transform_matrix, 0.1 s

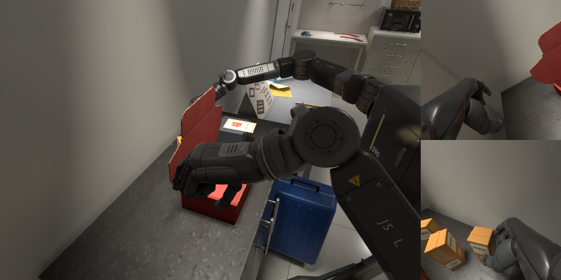R 585 -368 72, 9 70 -71, 99 -12 0, 20, tips 15 20 124, 15 67 125, 7 44 65, -9 41 58, -21 40 53. L 522 244 272, 34 -7 -94, -92 19 -35, 41, tips 15 -8 125, 15 -85 126, 6 -44 74, -10 -40 66, -22 -39 60. Base. Camera 492 570 587, 3 -84 -54, -100 -5 2
right matrix: 0.089 0.992 0.088 0.585 0.701 -0.125 0.702 -0.368 0.707 -0.001 -0.707 0.072; gripper: 0.020; thumb: 0.015 0.020 0.124; index: 0.015 0.067 0.125; middle: 0.007 0.044 0.065; ring: -0.009 0.041 0.058; little: -0.021 0.040 0.053
left matrix: -0.202 -0.918 0.340 0.522 -0.979 0.191 -0.067 0.244 -0.003 -0.347 -0.938 0.272; gripper: 0.041; thumb: 0.015 -0.008 0.125; index: 0.015 -0.085 0.126; middle: 0.006 -0.044 0.074; ring: -0.010 -0.040 0.066; little: -0.022 -0.039 0.060
base: 0.000 0.000 0.000

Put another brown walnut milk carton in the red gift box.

right matrix: 0.071 0.994 0.080 0.579 0.718 -0.107 0.688 -0.369 0.693 0.009 -0.721 0.102; gripper: 0.005; thumb: 0.017 0.049 0.116; index: 0.019 0.040 0.115; middle: 0.007 0.044 0.063; ring: -0.010 0.041 0.058; little: -0.021 0.041 0.052
left matrix: -0.202 -0.918 0.341 0.522 -0.979 0.191 -0.068 0.244 -0.003 -0.348 -0.938 0.271; index: 0.015 -0.086 0.126; ring: -0.011 -0.040 0.066; little: -0.021 -0.039 0.059
